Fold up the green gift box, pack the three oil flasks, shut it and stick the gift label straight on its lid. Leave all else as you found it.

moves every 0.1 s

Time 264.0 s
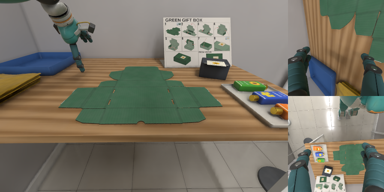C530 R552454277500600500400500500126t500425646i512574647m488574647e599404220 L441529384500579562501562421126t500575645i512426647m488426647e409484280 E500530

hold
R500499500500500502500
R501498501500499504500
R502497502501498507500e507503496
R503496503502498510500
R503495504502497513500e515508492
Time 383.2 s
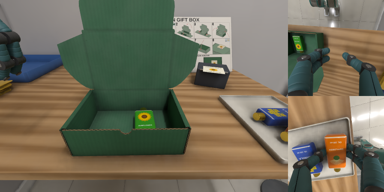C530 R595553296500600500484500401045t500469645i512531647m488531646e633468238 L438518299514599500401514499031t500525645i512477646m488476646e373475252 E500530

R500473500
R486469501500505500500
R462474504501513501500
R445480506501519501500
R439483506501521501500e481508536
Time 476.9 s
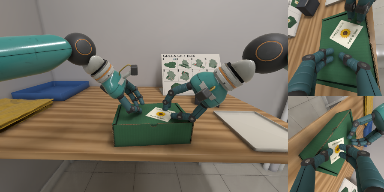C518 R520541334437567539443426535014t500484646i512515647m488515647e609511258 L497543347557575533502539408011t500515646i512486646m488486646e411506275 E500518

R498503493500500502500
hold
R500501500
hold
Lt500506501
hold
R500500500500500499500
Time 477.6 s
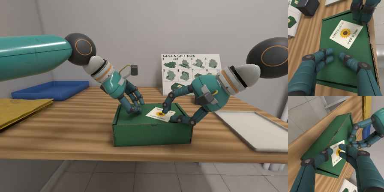C518 R520542332436566539444425535014t500484646i512515647m488515647e610512256 L497543347557575533502539408011t500515645i512486646m488486646e411506275 E500518

R498500501497500494500 Lt500506502
R496499501494499489500
R495499502491499486500
R496500502490500483500
R495501502490500483500
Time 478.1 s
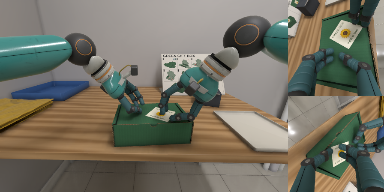C518 R518542333453584529428445543014t500484646i512515647m488515647e603505266 L497543347557575533502539408011t500515645i512486646m488486646e411506275 E500518

R495502502490499484500
R496502502492499487500
R497501502494500490500
R498502501496500493500
Lt500505503
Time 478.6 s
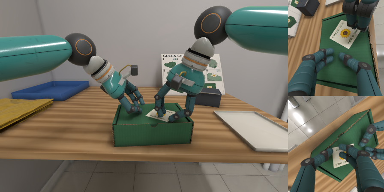C518 R517543333470594518419465548014t500484646i512515647m488515647e592498275 L497543347557575533502539408011t500515645i512486646m488486646e411506275 E500518

R500500500499500499500
R500500500
hold
hold
R500501501
R500502501
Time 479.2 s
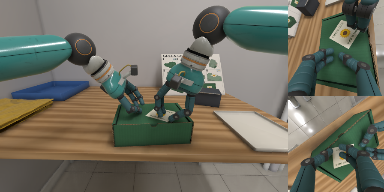C518 R517543333470594517419466548014t500484646i512515647m488515647e592497276 L497543347557575533502539408011t500514646i512486646m488486646e411506275 E500518

hold
hold
hold
hold
R500501500 Lt500506501
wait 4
R500502501
hold
R500502500 Lt500505502
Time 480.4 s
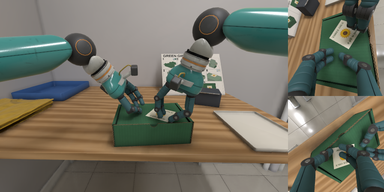C518 R517544333470594517419466548013t500485645i512515647m488515647e592498276 L497543347557575533502539408011t500515645i512486646m488486646e411506275 E500518

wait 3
R500502500
Rt500498501
Lt500505503
Rt500497501
hold
Rt500496501
R499502501 Lt500506502
R498502501 L500506500
R497502501
R497502502
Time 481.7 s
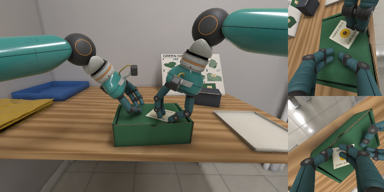C518 R517544333471594517419466548014t500484645i512515647m488515647e591498276 L497543347557575533502539408010t500514645i512486646m488486646e411506275 E500518

R497502502t500497501
R497503502
Lt500507502
Rt500499501
L500506501
hold
Rt500499501
R498503502 Lt500507502
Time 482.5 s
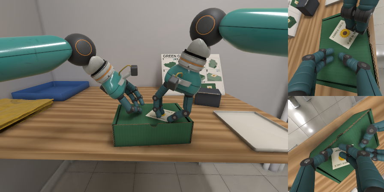C518 R516544334471594517419466548015t500483645i512515647m488515647e590498276 L497543347557575533502539408010t500514645i512486646m488486646e411506275 E500518

Rt500499501
hold
Rt500499501 Lt500508502
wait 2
R498503502
hold
R498503502 Lt500507503
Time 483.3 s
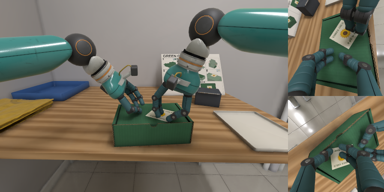C518 R516544334471594517419466548014t500484646i512515647m488515647e590498277 L497543348557575533502539408011t500515645i512486646m488486646e411506275 E500518

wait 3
R498503501
R498503502
hold
hold
R497503502
hold
R497504502
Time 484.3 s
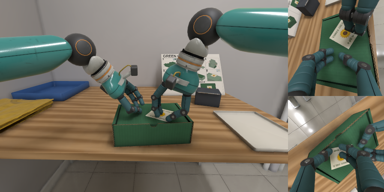C518 R515544335471594517419466548016t500482646i512515647m488515647e589497277 L497543348557575533502539408011t500515645i512486646m488486646e411506275 E500518

Rt500501500
hold
Rt500502500
Lt500507503
R497502502
R497501502
Rt500503499
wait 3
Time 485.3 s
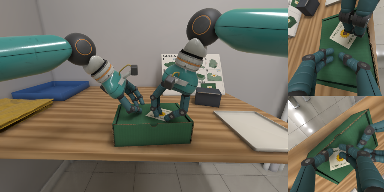C518 R514544335471594517419466548013t500485645i512515647m488515647e589497277 L497543347557575533502539408011t500515646i512486646m488486646e411506275 E500518

R502496502501502501500t500499500 L500506500
R503493503502505501500 L500505500t500506502
R505494505503508502500
R507498506504511503500
R508500507504513503500
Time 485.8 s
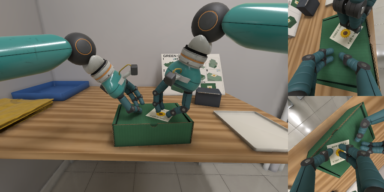C518 R517541337470592525426461555014t500484645i512515647m488515647e592498276 L497543347557575533502539408011t500515646i512486646m488486646e411506275 E500518

R508500508505514503500 L500505499
R508500508505515503500
R509500508505515504500
R509500508505515504500 Lt500505501
R509501508505516503500
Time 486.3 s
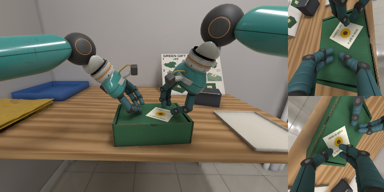C518 R521541341474587541447451569014t500484645i512515647m488515647e596500273 L497543347557575533502539408011t500515646i512486646m488486646e411506275 E500518

R508501508506516503500
R508501508506515503500
R508502508505514503500
R508502508505514504500
R507502508505514503500e500505498
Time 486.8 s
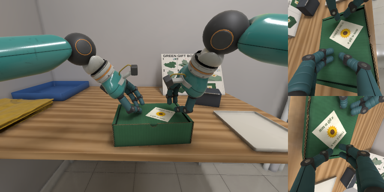C518 R526541346483581557471441575014t500484645i512515647m488515647e597505270 L497543347557575533502539408011t500515645i512486646m488486646e411506275 E500518

R507503507504513503500
R506502507504512503500
R506504506504511502500
R505503505503509502500
R504503504502507501500
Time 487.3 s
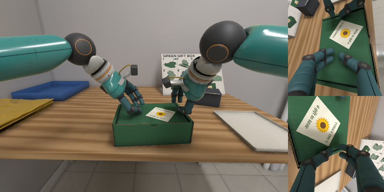C518 R530542349492575565490434575014t500484645i512515647m488515647e595508269 L497543347557575533502539408011t500515645i512486646m488486646e411506275 E500518

R502502503502505501500
hold
Lt500505502
R501500500
hold
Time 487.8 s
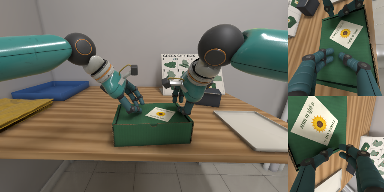C518 R530542350494574567494433574014t500484645i512515647m488515647e595509269 L497543347557575533502539408011t500515645i512486646m488486646e411506275 E500518

hold
R499502500
R498502500
hold
R500501501
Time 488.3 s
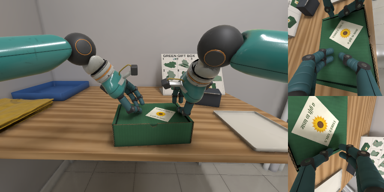C518 R530542350494574567494433574014t500484645i512515647m488515647e595509269 L497543347557575533502539408011t500515645i512486646m488486646e411506275 E500518

hold
hold
R500501500
hold
R500501500
hold
hold
R500502500
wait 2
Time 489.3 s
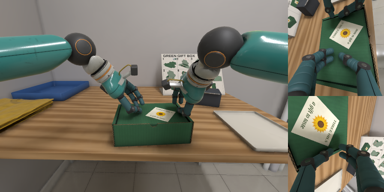C518 R530543350494574567494433574013t500485645i512515647m488515647e595509269 L497543347557575533502539408011t500515645i512486646m488486646e411506275 E500518

hold
R499501500t500498501 L500505500
R498501500 L500506500t500506502
R497501500 L500507500
R497501500t500497501 Lt500506503
R496501500 L499507500
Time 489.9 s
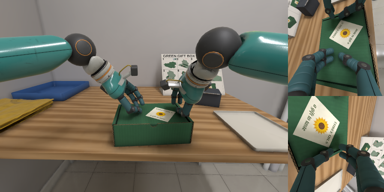C518 R529543350494574567494433574013t500485645i512515647m488515647e594510269 L497543347557575533502539408010t500514645i512486646m488486646e411506275 E500518

hold
R498501501
Rt500496502
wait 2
R498501501t500495502
R497501501 Lt500508502
hold
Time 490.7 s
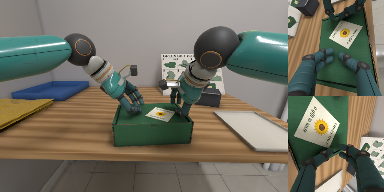C518 R528543350494574567494433574013t500485646i512515647m488515647e593510270 L497543347557575533502539408010t500514645i512486646m488486646e411506275 E500518

Rt500495501
hold
hold
R498502501 Lt500508503
Rt500494502
hold
R499502500
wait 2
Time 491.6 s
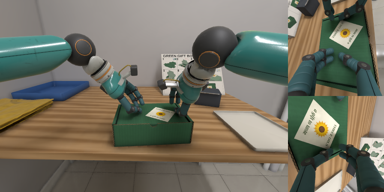C518 R527543350494574567494433574013t500485645i512515647m488515647e593510270 L497543347557575533502539408010t500514645i512486646m488486646e411506275 E500518

R498498498500497500500 L500506500
R497495496500493499500 L500505500t500508503
R498495494500490499500t500495501
R497497492501487499500
R496499490501484499500t500503499
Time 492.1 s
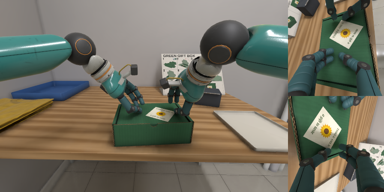C518 R526541347486574566483433572019t500479647i512515647m488515647e597508268 L497543347557575533502539408011t500515646i512486646m488486646e411506275 E500518

R495500489500483500500t500505499
R496500489500483500500
R496500489501483499500e515491494 Lt500507502
R495501489501483499500
R495501489501483499500
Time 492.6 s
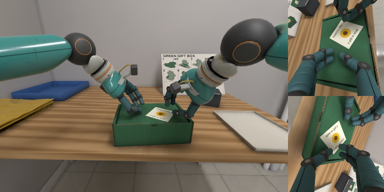C518 R523541340467573559460432561015t500483646i512515647m488515647e605505265 L497543347557575533502539408011t500515646i512486646m488486646e411506275 E500518

R496502489500483499500
R496502490500484500500
R496502491500485500500
R496503492500487499500
R496503494500489499500 Lt500506501
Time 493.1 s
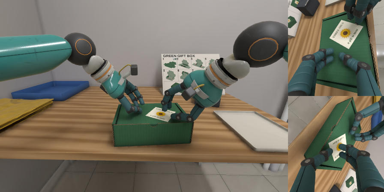C518 R520541335453574549444432548014t500483646i512515647m488515647e609502263 L497543347557575533502539408011t500515645i512486646m488486646e411506275 E500518

R498502495500492500500
R499502497500495500500 Lt500506502
R499502499500497500500
hold
R500501500
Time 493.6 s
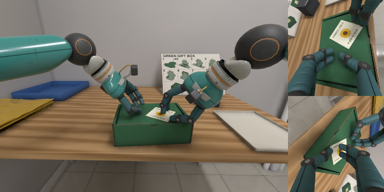C518 R519542333448574543439432541014t500483646i512515647m488515647e609501263 L497543347557575533502539408011t500515645i512486646m488486646e411506275 E500518

hold
hold
R500501501
R500502501
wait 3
R499501500 Lt500506503
R499502500
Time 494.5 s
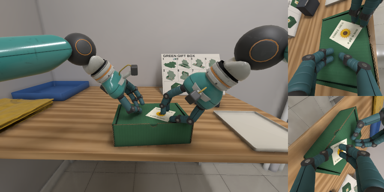C518 R519543333448574543439432541014t500483646i512515647m488515647e609501263 L497543347557575533502539408011t500515645i512486646m488486646e411506275 E500518

hold
R501501501 L500505500t500506502
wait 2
R500501501
hold
R500502500
hold
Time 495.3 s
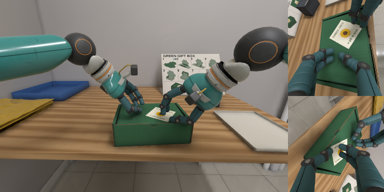C518 R519543333448574543439432541014t500484646i512515647m488515647e609502263 L497543347557575533502539408011t500515646i512486646m488486646e411506275 E500518

hold
Rt500499500 Lt500505502
hold
hold
Rt500498500
R499501501
hold
R500501500
Rt500498501
Lt500505501
R500502500
Rt500497501
hold
R500502501
Rt500496502
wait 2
R499502501t500495502 L499505500t500506502
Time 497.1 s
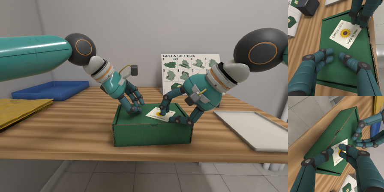C518 R519544333448574543439433541013t500485645i512515647m488515647e609502263 L497543347557575533502539408011t500515645i512486646m488486646e411506275 E500518

R498502501 L499506500
R497502502 L499507500
R497502502 L500508500
R497502502 Lt500506503
R497502502t500495502
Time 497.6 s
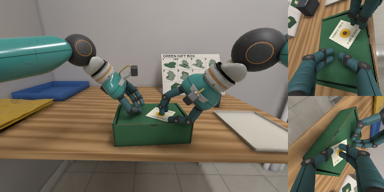C518 R518543333448574543439433541013t500484646i512515647m488515647e608502263 L497543347557575533502539408010t500514644i512486646m488486646e411506275 E500518

Rt500495501
Rt500495501
Rt500495501 Lt500508503
hold
hold
R498502502 Lt500509503
hold
R498503502
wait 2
R498503502 Lt500509503
R497503503
Rt500497502 Lt500510503
Lt500510504
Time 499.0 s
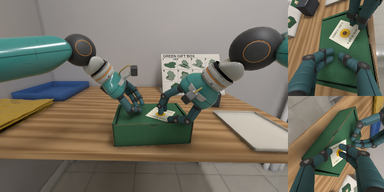C518 R517543334448574543439433542015t500483646i512515647m488515647e607502264 L497543348557575533502539408010t500514645i512486646m488486646e411506275 E500518

hold
hold
R496504503t500498501
hold
Rt500499501 Lt500510503
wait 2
R495503504t500499501
R495502504
Rt500500501
hold
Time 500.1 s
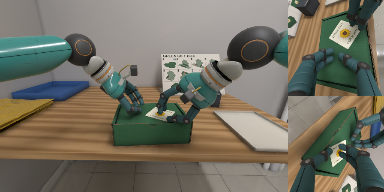C518 R517543334449574543438433542015t500483646i512515647m488515647e607502265 L497543348557575533502539408010t500514645i512486646m488486646e411506275 E500518

Lt500511503
hold
hold
R497502502501500501500
R497501502t500501500
hold
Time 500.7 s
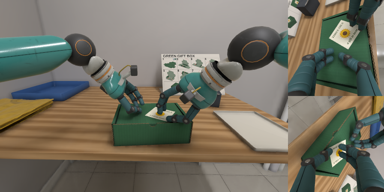C518 R517543334448574544439433542015t500483646i512515647m488515647e607502264 L497543348557575533502539408010t500514645i512486646m488486646e411506275 E500518

Rt500501499
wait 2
R497501502501499502500
R497500502t500502500
R497500502501500501500 L500508499
Rt500503499
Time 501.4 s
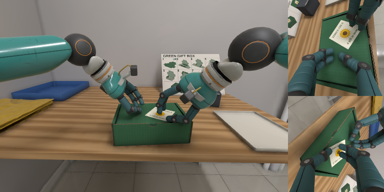C518 R517543334447573544439432541016t500482646i512515647m488515647e607502264 L497543348557575533502539408011t500514645i512486646m488486646e411506275 E500518

Rt500504499
Rt500505499
Rt500505499
R497500502501500502500
Rt500506498 Lt500510504
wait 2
R496499503t500506498
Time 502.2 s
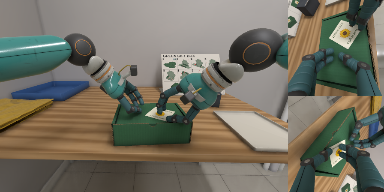C518 R517543334447572544440431541015t500483646i512515647m488515647e607503264 L497543348557575533502539408010t500514645i512486646m488486646e411506275 E500518

R496498503502499502500
Rt500507498
Lt500511503
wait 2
Rt500508498
R497497502501500502500
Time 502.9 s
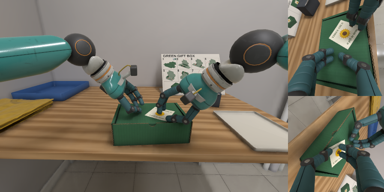C518 R516543334446571545441430540015t500483646i512515647m488515647e608503263 L497543348557575534503539408010t500514645i512486646m488486646e411506275 E500518

Rt500508497 Lt500511503
hold
Rt500509497
hold
Rt500509497
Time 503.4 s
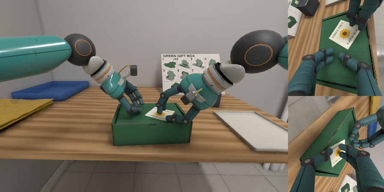C518 R517543334446571545441430540015t500483646i512515647m488515647e608503263 L497543348557575533503539408010t500514645i512486646m488486646e411506275 E500518

hold
R496496502502499502500 Lt500511503
hold
hold
R497497502501500501500t500508497 Lt500512504
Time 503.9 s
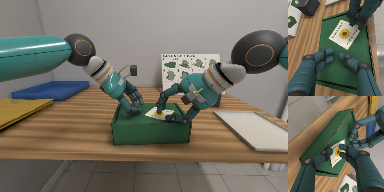C518 R516542334445570545442429539014t500484646i512515647m488515647e608503263 L497543348557575534503539408010t500514645i512486646m488486646e411506275 E500518

hold
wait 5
Rt500508497
hold
hold
hold
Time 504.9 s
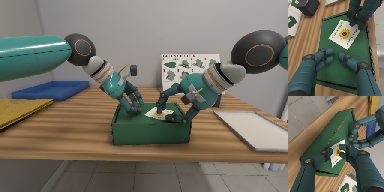C518 R516542334445570545442429539014t500484645i512515647m488515647e608503263 L497543348557575534503539408010t500514645i512486646m488486646e411506275 E500518

hold
Rt500507497
R497496503
hold
R497496502t500507497
R497495502
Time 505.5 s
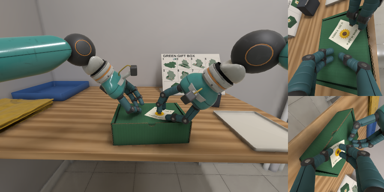C518 R516542334445570545442429539014t500484645i512515647m488515647e608503263 L497543348557575534503539408010t500514645i512486646m488486646e411506275 E500518

Rt500507497
hold
hold
hold
R496496503499500498500
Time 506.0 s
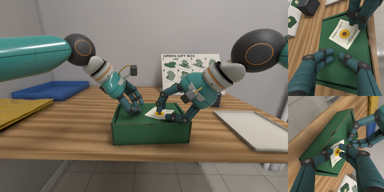C518 R516542334445570545442429539014t500484645i512515647m488515647e608503263 L497543348557575534503539408010t500514645i512486646m488486646e411506275 E500518

R495495503497500494500t500506497
R494495504497499492500
R494496503497499493500
R495496503497500494500t500506498 Lt500512504
R496496503497500495500
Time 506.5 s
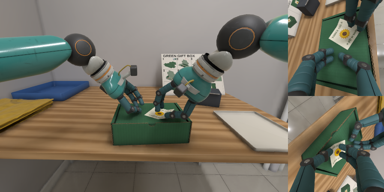C518 R515541335455580540433440544014t500484645i512515647m488515647e603498269 L497543348557575534503539408010t500514645i512486646m488486646e411506275 E500518

R496497502499500497500
R497497502
R497498502500499500500
hold
hold
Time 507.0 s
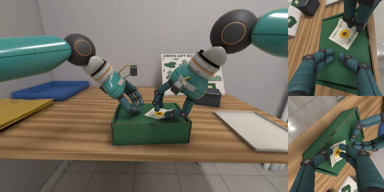C518 R515541335458582538431443545014t500484645i512515647m488515647e601497271 L497543348557575534503539408010t500514645i512486646m488486646e411506275 E500518

R496497502499500497500t500507499
R495497503497500494500
R494497504497500493500
R494497504497499492500
R494497503497499493500
